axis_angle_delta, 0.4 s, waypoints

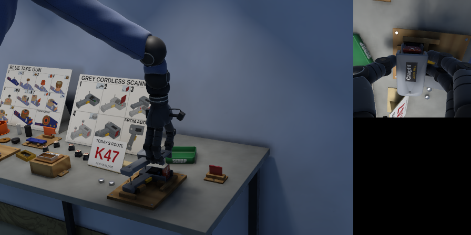R 554 -727 929, 1 0 -100, -80 60 -1, 54, tips 0 -40 176, 15 37 178, -15 37 178. Camera -708 -585 1520, 93 -14 -34, -17 -98 -5

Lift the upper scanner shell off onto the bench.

position: -10.2 -11.3 -1.1; rotation: 0.50 0.07 -0.86 2.1; gripper: 4.0; thumb: 0.0 2.0 -0.5; index: 0.0 -1.7 -0.4; middle: 0.0 -1.6 -0.3
